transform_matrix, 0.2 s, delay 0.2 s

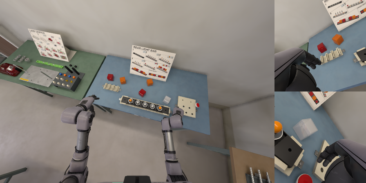R 364 -333 76, -11 -28 -95, 94 -34 -1, 61, tips 15 9 124, 24 85 126, 5 85 125, -11 40 66, -27 38 59. L 400 310 232, 0 0 -100, -100 0 0, 96, tips 15 12 123, 26 -105 124, 5 -106 125, -16 -106 122, -40 -102 103. Base. Head 0 66. Camera 220 0 892, 41 0 -91, 0 -100 0
right matrix: 0.324 0.940 -0.109 0.364 0.896 -0.342 -0.284 -0.333 -0.304 -0.005 -0.953 0.076; gripper: 0.061; thumb: 0.015 0.009 0.124; index: 0.024 0.085 0.126; middle: 0.005 0.085 0.125; ring: -0.011 0.040 0.066; little: -0.027 0.038 0.059
left matrix: 0.000 -1.000 0.000 0.400 -1.000 0.000 0.001 0.310 -0.001 0.000 -1.000 0.232; gripper: 0.096; thumb: 0.015 0.012 0.123; index: 0.026 -0.105 0.124; middle: 0.005 -0.106 0.125; ring: -0.016 -0.106 0.122; little: -0.040 -0.102 0.103
base: 0.000 0.000 0.000
head: 0.001 1.149

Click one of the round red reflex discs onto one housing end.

right matrix: 0.553 0.800 -0.233 0.368 0.738 -0.600 -0.307 -0.331 -0.386 -0.002 -0.923 0.074; gripper: 0.062; middle: 0.005 0.086 0.125
left matrix: 0.000 -1.000 0.000 0.400 -1.000 0.000 0.000 0.309 0.000 0.000 -1.000 0.232
